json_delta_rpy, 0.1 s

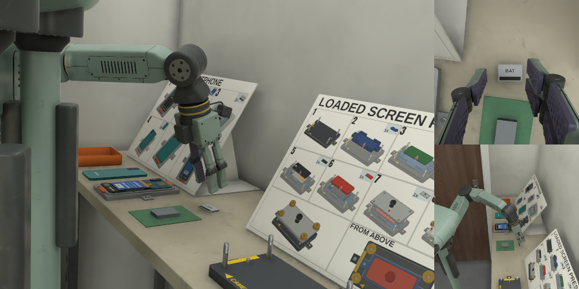R 492 -396 69, 17 -27 -95, -86 -50 -1, 48. Base. Camera -461 -249 333, 97 -16 -19, -15 -99 8

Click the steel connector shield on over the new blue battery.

{}
